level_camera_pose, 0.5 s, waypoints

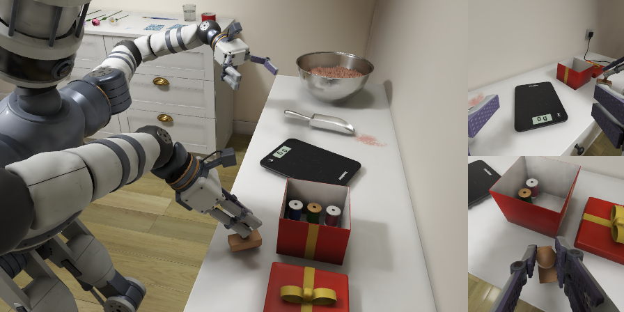R 23 486 518, 66 74 10, 15 0 -99, 26. L 65 368 919, 58 29 -76, -79 -2 -62, 120. Camera 569, 0 55 83, 100 0 0
R506621380566574510515500401026 L516592480558529424421498438120

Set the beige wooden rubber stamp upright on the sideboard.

R506625380566574510515500401050
